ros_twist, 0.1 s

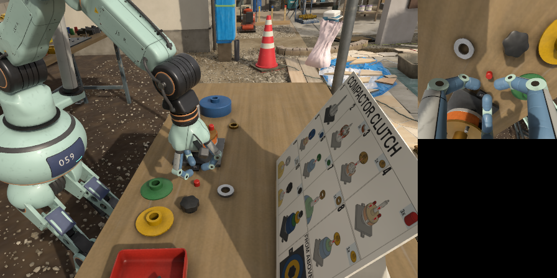R 552 -21 51, 2 9 -100, -95 -32 -5, 27, tips 0 -22 132, 18 11 132, -18 10 132. Base. Camera 837 -500 480, -38 76 -52, 91 42 -6

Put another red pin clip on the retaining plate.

twist: {linear: {x: -0.002, y: 0.000, z: -0.091}, angular: {x: 0.00, y: 0.00, z: 0.00}}
gripper: {position: 0.027}
thumb: {thumb_x: 0.000, thumb_y: 0.000, thumb_z: 0.000}
index: {index_x: 0.000, index_y: 0.000, index_z: 0.000}
middle: {middle_x: 0.000, middle_y: 0.000, middle_z: 0.000}
cmd_vel: {linear: {x: 0.000, y: 0.000}, angular: {z: 0.00}}
